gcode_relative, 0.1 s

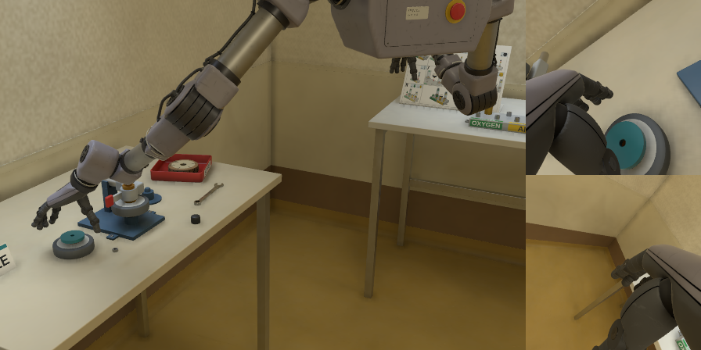R 522 -339 325, 0 0 -100, 100 0 0, 96, tips 15 -12 123, 26 105 124, 5 106 125, -16 106 122, -40 102 103. L 296 720 65, 0 0 -100, -60 -80 0, 96, tips 15 22 118, 27 -114 121, 5 -117 119, -17 -117 116, -42 -111 96. Base. Camera -1126 723 737, 88 -31 -37, -33 -94 0

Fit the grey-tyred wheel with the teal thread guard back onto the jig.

T2 G91 G1 X-0.4 Y-0.1 Z-9.3
